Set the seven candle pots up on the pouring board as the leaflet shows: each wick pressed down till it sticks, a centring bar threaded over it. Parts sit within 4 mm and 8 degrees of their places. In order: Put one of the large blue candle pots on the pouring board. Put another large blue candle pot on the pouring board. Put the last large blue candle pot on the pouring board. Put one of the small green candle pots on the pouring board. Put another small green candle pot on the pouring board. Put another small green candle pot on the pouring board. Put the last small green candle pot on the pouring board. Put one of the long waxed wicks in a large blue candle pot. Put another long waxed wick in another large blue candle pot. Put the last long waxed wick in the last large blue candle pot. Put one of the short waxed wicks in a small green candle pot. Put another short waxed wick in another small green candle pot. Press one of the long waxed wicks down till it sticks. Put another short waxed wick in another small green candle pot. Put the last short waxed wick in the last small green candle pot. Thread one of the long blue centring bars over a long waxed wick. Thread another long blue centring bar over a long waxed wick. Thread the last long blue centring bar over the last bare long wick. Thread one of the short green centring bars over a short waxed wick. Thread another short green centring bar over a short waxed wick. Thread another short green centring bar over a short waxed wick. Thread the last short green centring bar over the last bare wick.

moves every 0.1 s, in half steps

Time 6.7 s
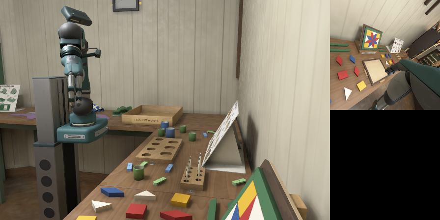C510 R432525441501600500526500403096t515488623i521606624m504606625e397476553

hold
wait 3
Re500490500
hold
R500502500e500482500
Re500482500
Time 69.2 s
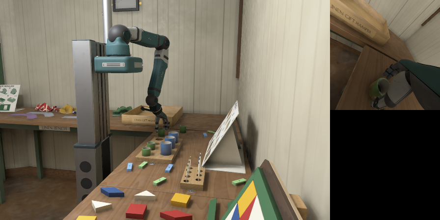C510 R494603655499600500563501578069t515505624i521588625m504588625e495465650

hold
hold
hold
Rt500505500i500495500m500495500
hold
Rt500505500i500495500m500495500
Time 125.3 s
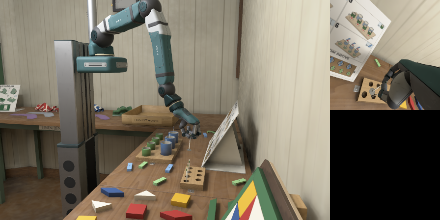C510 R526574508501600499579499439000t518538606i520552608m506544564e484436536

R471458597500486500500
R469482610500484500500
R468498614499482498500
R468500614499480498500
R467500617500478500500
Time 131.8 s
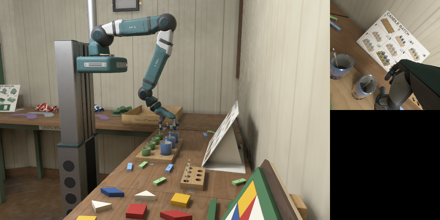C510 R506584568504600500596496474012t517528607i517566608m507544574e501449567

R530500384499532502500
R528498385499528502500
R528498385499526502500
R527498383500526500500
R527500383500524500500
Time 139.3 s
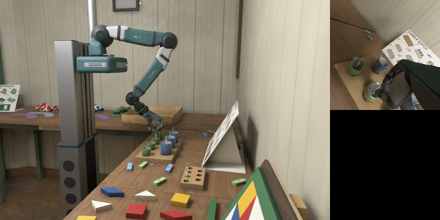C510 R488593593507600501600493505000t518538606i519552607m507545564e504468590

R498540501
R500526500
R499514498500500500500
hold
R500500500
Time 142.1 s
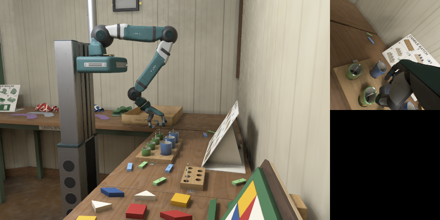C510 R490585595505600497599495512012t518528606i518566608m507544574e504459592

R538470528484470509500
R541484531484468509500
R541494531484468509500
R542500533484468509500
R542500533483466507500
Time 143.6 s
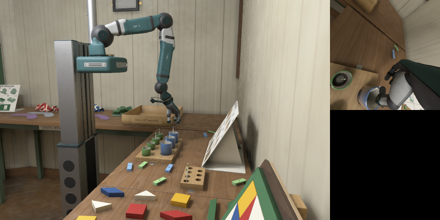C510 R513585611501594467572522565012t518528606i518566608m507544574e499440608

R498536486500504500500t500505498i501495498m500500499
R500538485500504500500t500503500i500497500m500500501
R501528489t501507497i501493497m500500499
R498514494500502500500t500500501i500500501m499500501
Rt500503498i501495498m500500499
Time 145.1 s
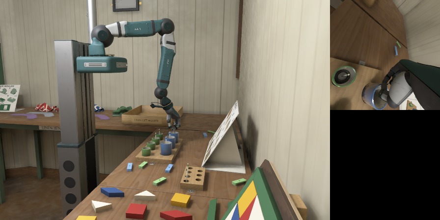C510 R513592608500594467574522563000t518539607i519552608m506544574e501447607

Rt500504500
Rt500500499i500499499
Rt500502498i501496498m500500498
Rm500500497
Rt501503498m500500497
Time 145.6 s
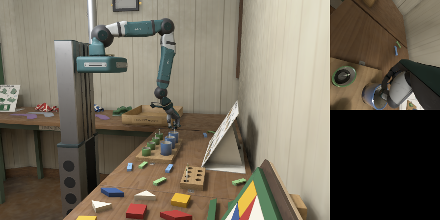C510 R513592608500594467574522563000t518540606i520550607m507544572e501447607

Rm500500497
Rm500500497
R501500496m500500497
R501498491500502500500i500497498m500500497
R500498487500504500500m500500497
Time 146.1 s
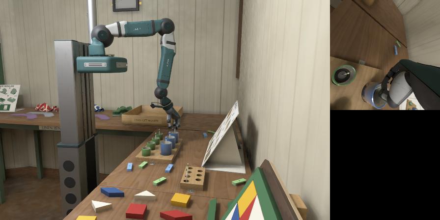C510 R513592607500594466575522563000t518539606i519550607m507544567e501447606

R500498487500504500500t500502499i500499499m500500497
R500498487500504500500m500500499
R500498487m500500501
R500498487500504500500i500499499m500500502
R501498489
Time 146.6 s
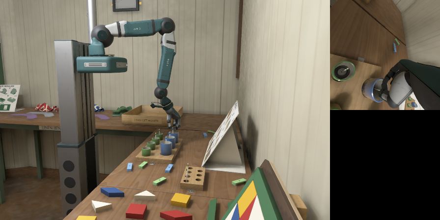C510 R513591604499594467577522560000t517539606i519551607m507544567e501447604

R500498492m500500501
Rt500501499
Rm500500501
hold
hold
hold
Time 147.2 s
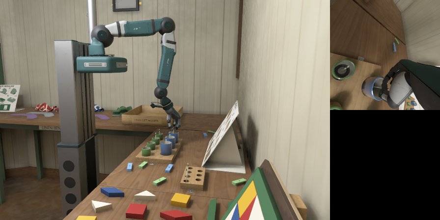C510 R513591604499594466577522560000t517539606i519551607m507544568e501447603

R501484502
R499470504
R497464505504506499500
R496470499510516497500
R494478495513524496500
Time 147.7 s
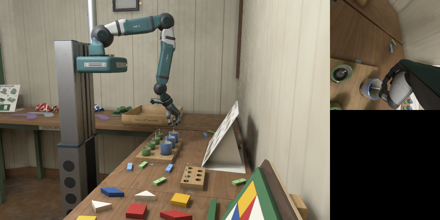C510 R512585604498595469580520557000t517539606i519551607m507544568e500441603

R493484492515528495500
R493488492517530495500
R491488490517530493500t501502499
R493488490517530493500
R491488490517530495500
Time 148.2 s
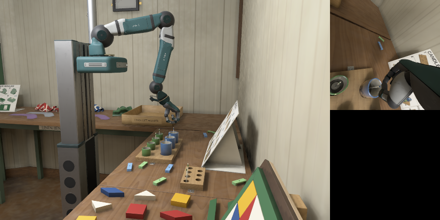C510 R510581603497599484593508536000t517539606i519551607m507544568e500440600

R491488490517530495500
R491488490517528495500
R493490492515524495500
R494492494511518496500
R497496497507510496500
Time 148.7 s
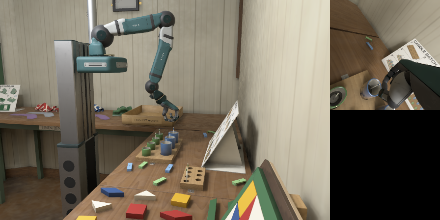C510 R509579602499600499599501514000t518539606i519551607m507544568e501440597

hold
hold
hold
Rt500501501i500500502
Rt501493509i498511512m500500501
Rt499475518i495532519m500500502
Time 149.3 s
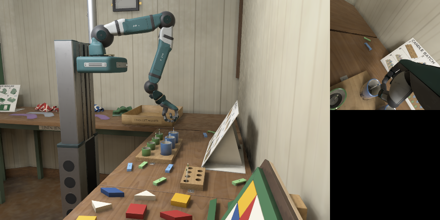C510 R508579602501600500599499513001t518535612i518558617m507544568e501440597

Rt497458516i496547513m499501504
Rt499461508i499540502m499500505
Rt500474500i501521497m500500504
Rt500488498i501508498
Rt499495498
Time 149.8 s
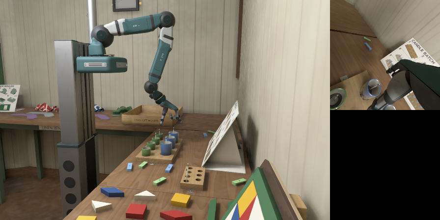C510 R508579602501600500599499513070t516489624i515605624m506544574e501440597

Rt499498499
R500504500t499513501i500489502
R500510500t500517502
R502512499t500515501i500487501
Rt500511500i500489500
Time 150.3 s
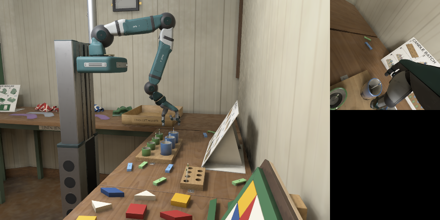C510 R509580602501600500599499513047t516505625i516591626m506544574e502442597

Rt500511500i500490500
Rt500512500i500490500
Rt500511500i500490500
Rt500509500i500490500
Rt500509500i500488500
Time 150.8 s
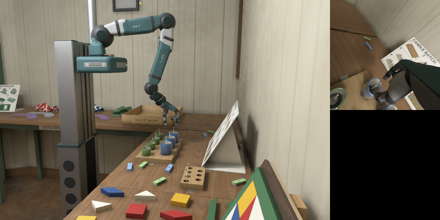C510 R509580602501600500599499513023t515521625i516575626m506544574e502442597

Rt500509500i500487500
Rt500501499i500497499
Rt501513497i502486496m500500499
Rt500504500i500496500m500500501
Rm500500501
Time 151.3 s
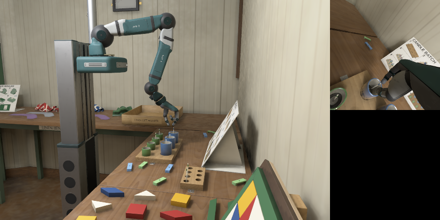C510 R509580602501600500599499513005t516532624i516561625m507544574e502442597

Rt500502500i500498500m499500500
Rt502519494i503481493m500500497
Rt499500500i499501500m500499500
Rm500500501
R502502499
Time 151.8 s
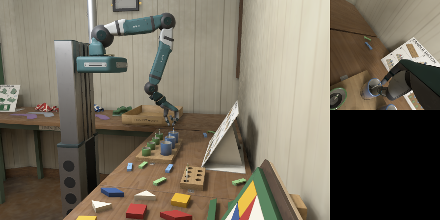C510 R509580602501600500599499513003t515534624i516560625m506543574e502442597

R506506498
R506512500
R504516501
R502514499
hold
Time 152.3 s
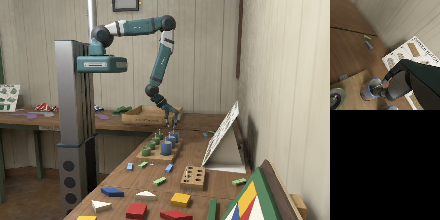C510 R510583602501600500599499513006t515532624i515562625m506544575e502445597

hold
hold
R498478501
R500462500
R500468500
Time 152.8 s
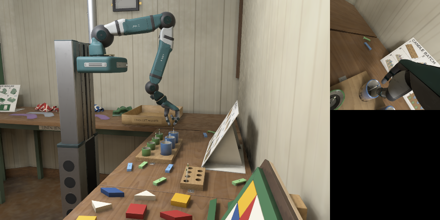C510 R510579601501600500599499513006t515532624i515562625m506544575e501441597

hold
R500498500
hold
hold
R500510500
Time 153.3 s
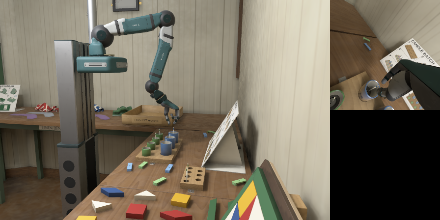C510 R510578602501600500599499513006t515532624i515562625m506544575e501439597

R500518500
R500516500
hold
hold
hold
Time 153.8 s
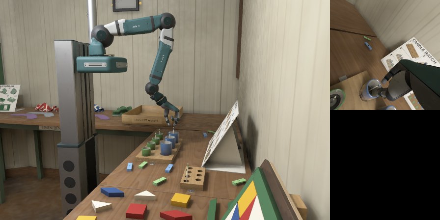C510 R510580602501600500599499513006t515532624i515562625m506544575e502442597

R496504499
R493510498
R493516498
R498516499
hold
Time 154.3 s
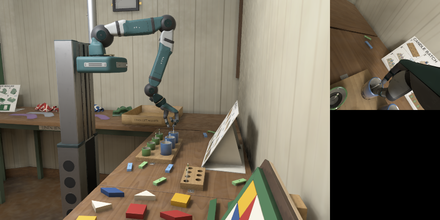C510 R509583601501600500599499513005t515532624i516560625m506544575e502445597

R500508500501500502500
Ri499503501
hold
Ri499504501
hold
R498504501i499505501
R498484499i499505502
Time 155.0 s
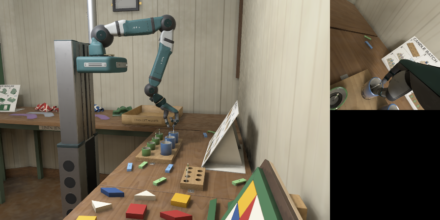C510 R509582601501600500599499513006t515532624i515562625m506544575e502445597

R500466500
R500470500i500501500
R500486500i500498499
Ri500498499
hold
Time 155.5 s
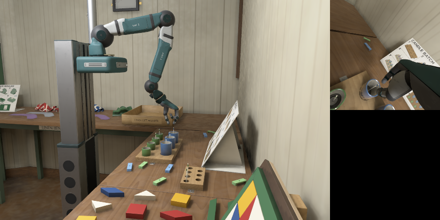C510 R509578601500600500599500513007t515531624i515563625m506544575e501439597

R498500494500502500500i500499500
R492500473500508500500
R486500446500518500500
R482502420500526500500
R478506406500530500500
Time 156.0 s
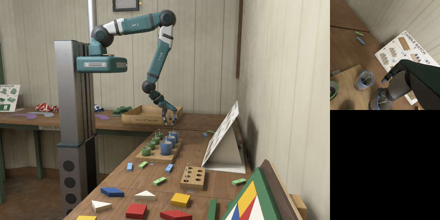C510 R506578590500600500600500499007t515531624i515562626m506544574e502440588

R478510415500528500500
R483510432500522500500
R490506459498512501500
hold
hold
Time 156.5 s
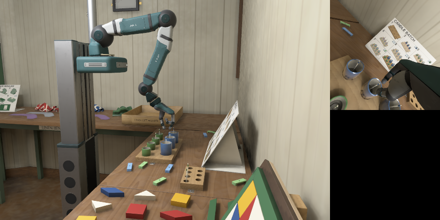C510 R503580578500600500599500486007t515531624i515562626m506544574e502443575

hold
hold
hold
R502508499
R502514501
R501518502
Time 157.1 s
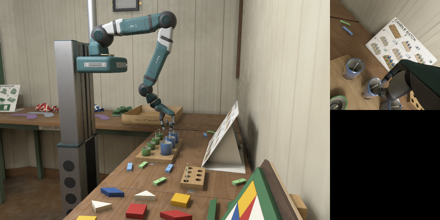C510 R503581578500600500599500486007t515531624i515562626m506544574e502445574

R500518500
hold
Ri500501500
R498504501500500500500
hold
hold
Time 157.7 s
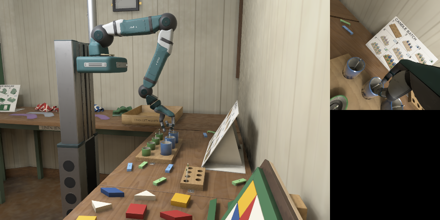C510 R503583578501600500599499486006t515531624i516561625m506544574e502447574

Ri499502501
R500502500
R500490500
R500476500
R500468500
R498472501i500499499
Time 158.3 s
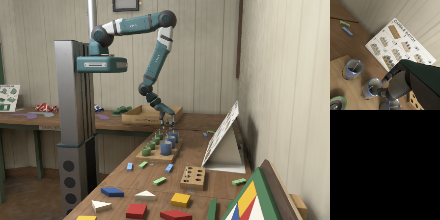C510 R503579578500600500599500486007t515531624i515563626m506544574e502443574

R500482500
hold
hold
hold
hold
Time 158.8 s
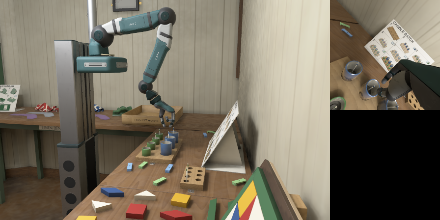C510 R503577578500600500599500486006t515531624i515562625m506544574e501440575

hold
hold
hold
hold
hold
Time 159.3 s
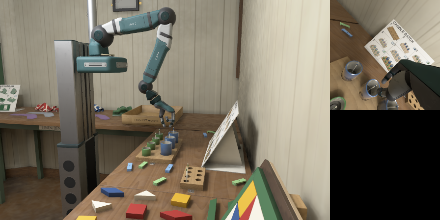C510 R503577578500600500599500486006t515531624i515562625m506544574e501440575

hold
hold
hold
hold
hold
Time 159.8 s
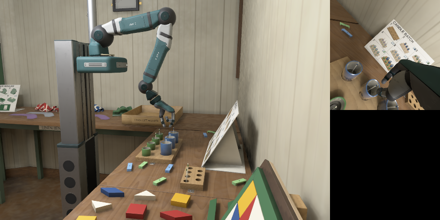C510 R503577578500600500599500486006t515531624i515562625m506544574e501440575

hold
hold
Rt500499500i499503501
Rt500490502i499513503
Rt500474502i499528502
Rt500464500i499536498
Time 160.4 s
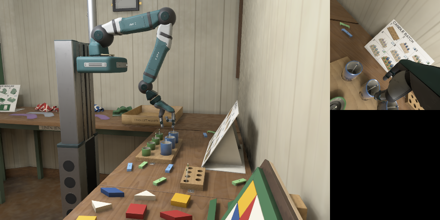C510 R503577578500600500599500486034t515514627i514583628m506544574e501440575

Rt501467497i501529496
hold
hold
Rt500497499
hold
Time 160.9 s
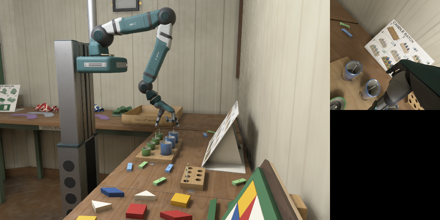C510 R503577578500600500599500486071t515488623i515605624m506544574e501440575

R504496484500506500500t500515501i500489501
R509490455500514500500t500516500
R515488426500522500500t500514497i500487498
R518492402500528500500t500510492i500487489
R521496391500530500500t500512484i500486483
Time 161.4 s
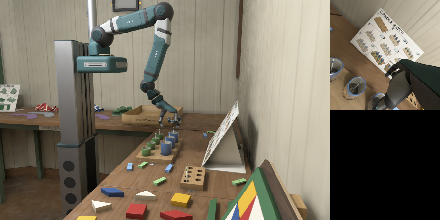C510 R506575562500600500595500470039t516509619i515583618m506544574e498437564

R522498387500530500500t500510486i501490486
R521498385500528500500t500511491i501491493
R521500385500526500500t501510497i502490499
R519500385498524501500t502511499i502488500
R519500385498522501500t501508499i500495500
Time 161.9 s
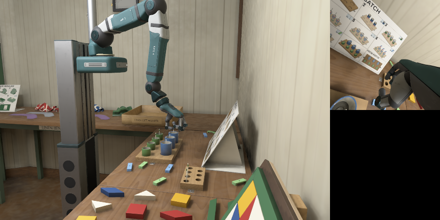C510 R512575534500600500585500448014t517526607i518566608m506544574e489434546

R519498385500522500500t500505500i500495500
R519498385500520500500t500503500
R519498385498518499500t500496500i501496499
R520500387498516499500t501504497i502490495m500500497
R521504389500516500500t500501499i500498499m500500499
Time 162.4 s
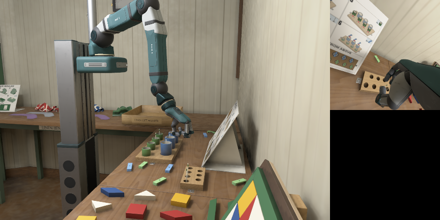C510 R518575506500600500575500434006t518530605i519558605m506544573e481436534

R521508389500514500500t501509497i501493497m500500498
R517526399500512500500t500500501i499505502m500500502
R514554414498510499500
R507572441498506499500
R502574472
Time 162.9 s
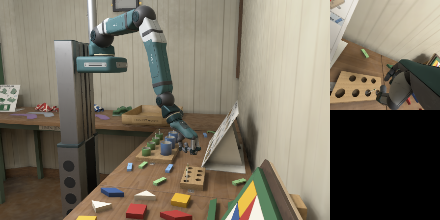C510 R522587485500600500569500428007t518531606i518563607m506544574e478450525

R500556494
R498528501
R498508501
hold
hold
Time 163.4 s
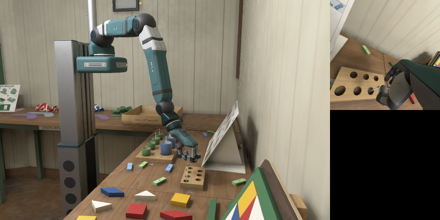C510 R522592484500600500569499428007t518531606i518563607m506544574e478457524

R501518502
R501536502
R501540502
R500528500
R500516500
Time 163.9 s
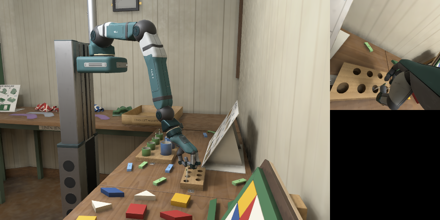C510 R522599484500600500569500428007t518531606i518563607m506544574e478464525

hold
hold
hold
Rt500505501i500496501
hold
Rt500504500i501495500
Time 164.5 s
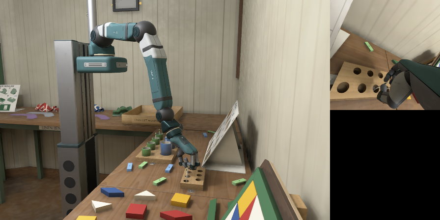C510 R522600484500600499569499428001t518535607i518560608m506544574e478465525

Ri501494500
Ri501495500
Rt500496500i501495500
Rt500498500i500498499
Rt500502499i500497498m500500498
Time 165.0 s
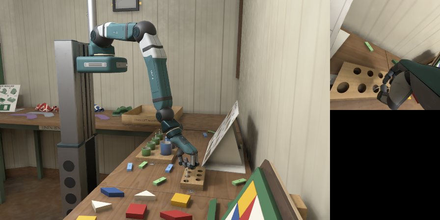C510 R522600484500600499569499428000t518534606i519553608m506544574e478465525

Rt500504500i500498500m500500501
Rt500505500m500500501
Rt500500499i499500500m500500501
Rt500501499i500498498m500500498
Rt501502498i501497497m500500497
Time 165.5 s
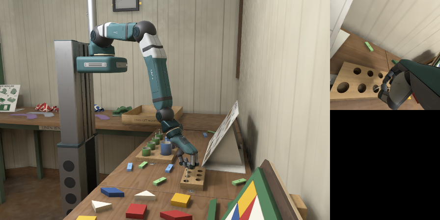C510 R522600484500600499569499428000t518537606i519552607m506543573e478465525

Rt501503499i501496498m500500497
Rm500500497
R500490500t500503499m500500497
R500474500m500500497
R500454500t500504499m500500497
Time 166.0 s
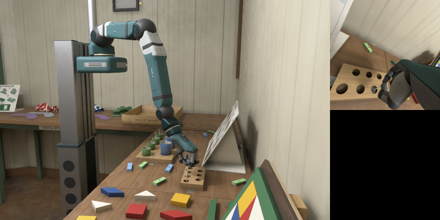C510 R522596484500600499569499428000t518537606i520551607m506544568e478462525

R500436500m500500497
R495422512
R485412532m500500497
R472424559500496500500
R461450585500492500500
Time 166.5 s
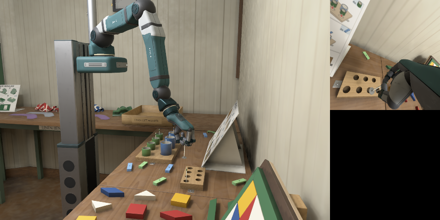C510 R518577493501600499571498429000t517538606i520551607m506544564e478442527

R456478601500490500500
R453494606500490500500
R451502607500490500500
R450502609499488498500
R450502611499486498500
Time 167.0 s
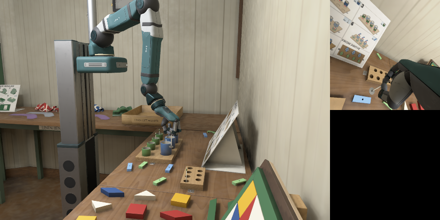C510 R505575519502600498577497436000t517538606i520551607m506544564e481436533

R452502611499486498500
R452502611499484498500
R452502609499482498500
R452502609500480500500
R452502611500476500500
